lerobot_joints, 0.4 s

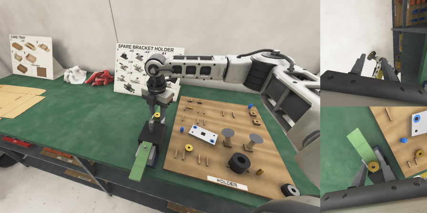R joints 89 35 -92 93 -91 87 111, 475 -146 899, 0 0 -100, -81 -59 0, 39. L joints 132 102 -114 119 -88 109 52, 287 443 978, 0 0 -100, 53 -85 0, 44. Torso joints 374. Base. Head -20 40. Camera 120 -29 1257, 72 -26 -65, -34 -94 0
{"right_j1.pos": 88.9, "right_j2.pos": 35.4, "right_j3.pos": -92.3, "right_j4.pos": 92.8, "right_j5.pos": -91.0, "right_j6.pos": 87.2, "right_j7.pos": 111.4, "right_grip.pos": 36, "left_j1.pos": 131.8, "left_j2.pos": 101.5, "left_j3.pos": -114.0, "left_j4.pos": 119.5, "left_j5.pos": -88.1, "left_j6.pos": 108.8, "left_j7.pos": 52.2, "left_grip.pos": 40, "t1.pos": 374.4, "forward.pos": 0.0, "left.pos": 0.0, "turn_left.pos": 0.0, "pan.pos": -20.0, "tilt.pos": 40.2}

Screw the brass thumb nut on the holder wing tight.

{"right_j1.pos": 89.7, "right_j2.pos": 35.3, "right_j3.pos": -93.3, "right_j4.pos": 92.9, "right_j5.pos": -90.4, "right_j6.pos": 86.6, "right_j7.pos": 60.9, "right_grip.pos": 36, "left_j1.pos": 131.8, "left_j2.pos": 101.5, "left_j3.pos": -114.0, "left_j4.pos": 119.5, "left_j5.pos": -88.1, "left_j6.pos": 108.9, "left_j7.pos": 52.2, "left_grip.pos": 40, "t1.pos": 374.1, "forward.pos": 0.0, "left.pos": 0.0, "turn_left.pos": 0.0, "pan.pos": -20.0, "tilt.pos": 40.2}
